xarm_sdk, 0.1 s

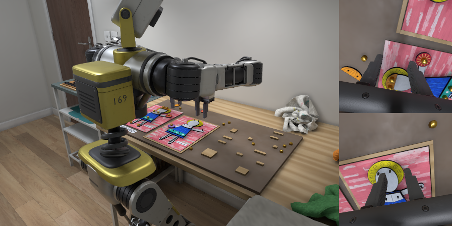R 430 24 70, 0 0 -100, 9 -100 0, 32. L 445 204 71, 0 0 -100, -100 -8 0, 46. Base. Camera -427 -668 555, 63 67 -40, 72 -70 -3
right.set_servo_cartesian([430.2, 23.9, 69.6, -180.0, -0.1, 5.0])
right.set_gripper_position(247)
left.set_servo_cartesian([444.8, 203.7, 71.3, -180.0, -0.1, -85.5])
left.set_gripper_position(357)
base.move(0.0, 0.0, 0.0)

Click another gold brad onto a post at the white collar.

right.set_servo_cartesian([471.8, -10.8, 69.6, -180.0, 0.0, 5.0])
right.set_gripper_position(216)
left.set_servo_cartesian([480.1, 178.1, 71.3, -179.9, -0.1, -85.5])
